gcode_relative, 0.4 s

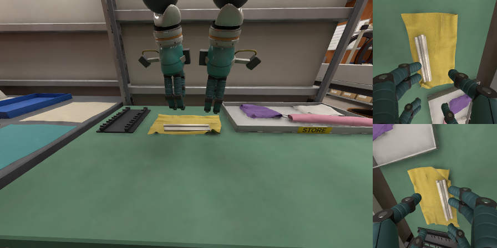R 572 -77 104, 35 -1 -94, -92 21 -34, 47, tips 0 -33 145, 12 32 147, -12 31 146. L 591 16 106, 32 -13 -94, 93 -16 34, 47, tips 0 33 145, 12 -32 146, -12 -32 146. Base. Head 0 26. Camera 200 -1 212, 90 0 -44, 0 -100 0

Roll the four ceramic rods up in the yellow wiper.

T1 G91 G1 X1.0 Y-3.1 Z-1.1 A-0.5 B0.0 C0.5 S54.9
T1 M100 (thumb) 0.0 -5.4 0.2
T1 M100 (index) 0.0 6.0 0.0
T1 M100 (middle) 0.0 5.6 0.1
T2 G91 G1 X0.1 Y4.9 Z0.0 A0.0 B0.0 C0.5 S55.0
T2 M100 (thumb) 0.0 5.7 -0.1
T2 M100 (index) 0.0 -5.7 0.0
T2 M100 (middle) 0.0 -5.6 0.1
